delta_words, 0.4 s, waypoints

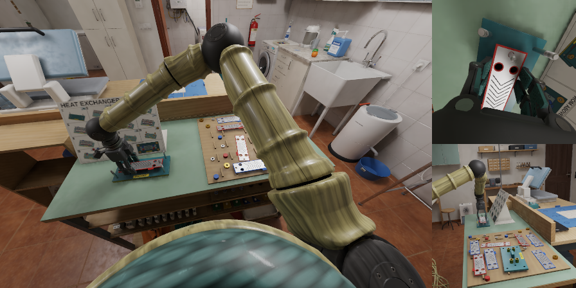R -400 556 401, 1 100 4, -15 -4 99, 55. Base. Head -19 46. Camera 596, 0 72 70, 100 0 0

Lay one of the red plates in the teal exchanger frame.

R down 10 tipnear 2 close 9 B500500500
